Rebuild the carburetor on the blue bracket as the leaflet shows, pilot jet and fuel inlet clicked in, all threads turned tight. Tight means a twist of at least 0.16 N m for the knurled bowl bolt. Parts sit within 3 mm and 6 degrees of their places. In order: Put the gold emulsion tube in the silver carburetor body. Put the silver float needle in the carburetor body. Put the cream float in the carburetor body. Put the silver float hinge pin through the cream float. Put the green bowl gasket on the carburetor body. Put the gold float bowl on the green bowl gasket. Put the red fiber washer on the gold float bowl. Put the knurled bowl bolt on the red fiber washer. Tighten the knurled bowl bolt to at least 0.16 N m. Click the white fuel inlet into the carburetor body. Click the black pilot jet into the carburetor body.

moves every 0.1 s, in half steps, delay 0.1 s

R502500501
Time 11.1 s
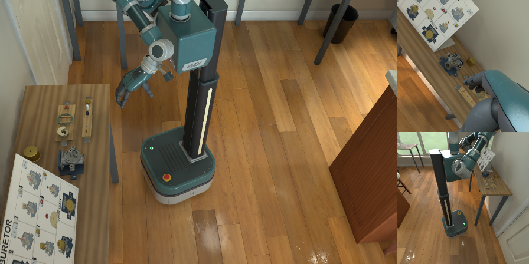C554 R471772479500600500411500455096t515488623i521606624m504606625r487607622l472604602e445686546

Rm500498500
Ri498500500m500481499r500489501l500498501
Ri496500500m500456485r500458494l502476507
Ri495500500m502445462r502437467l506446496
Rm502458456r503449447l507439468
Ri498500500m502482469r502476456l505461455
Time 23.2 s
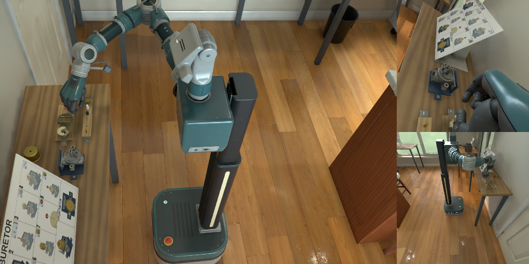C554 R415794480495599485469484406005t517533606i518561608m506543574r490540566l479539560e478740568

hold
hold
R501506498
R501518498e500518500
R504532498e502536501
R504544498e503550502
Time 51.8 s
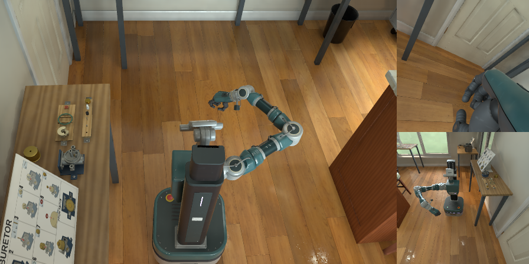C554 R568906584485599505405484528005t517532607i518561607m507543574r490540566l478539559e650863515

R515554486500498497500t500499500
R523576482
R528596478500498497500e513528482
R532604476498498496500
R530606475499498494500
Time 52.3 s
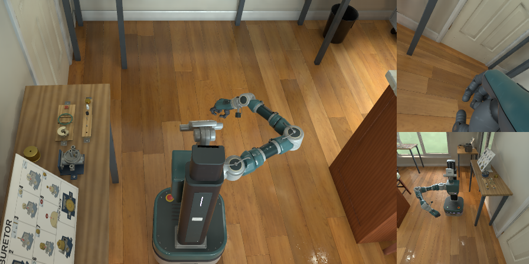C554 R573921580486599504405486528006t517531606i518562607m507543575r490540566l478539559e653869512

R532608476
R532608476501498496500
R535608475e504532491
R532606476499496494500e502530494
R532606476e500532497
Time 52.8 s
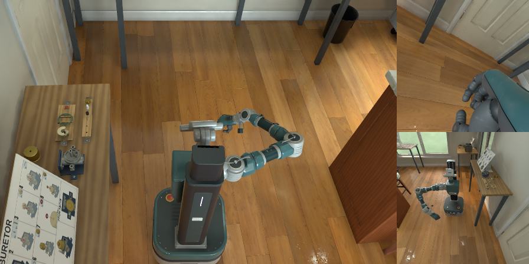C554 R582952574490599503404490526006t517531606i518562607m507543575r490540566l478539559e655879508

R532608476498498496500e497534500
R533608474500498497500e496536502
R530606475501498496500e494538505
R532606476501498496500e492544504
R532606476499498494500e489548505
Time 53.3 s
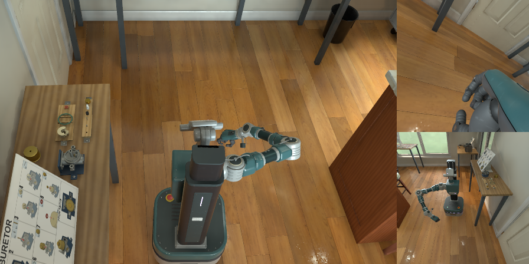C554 R590977568493600502403493524006t517531606i518562607m507543575r490540566l478539559e655886509

R532606476e485552507
R530606475501498496500e484554506
R532606476501498496500e480560503
R531604478501498496500e478566499
R529600476500498497500
